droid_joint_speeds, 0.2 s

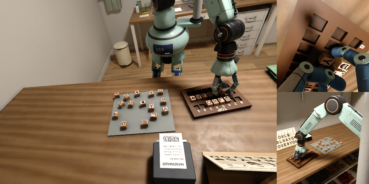R joints -36 45 89 -14 29 22, 484 353 858, 19 8 -98, 89 42 21, 39, tips 0 28 102, 23 13 147, -23 13 147. Torso joints 289. Camera 1024 230 1356, -64 -35 -68, -32 93 -17

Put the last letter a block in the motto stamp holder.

[0.00, -0.08, 0.02, 0.02, 0.06, -0.02, 0.73, 0.000, 0.000, 0.000, 0.000, 0.000, 0.000, 0.000, 0.000, 0.000, 0.000]
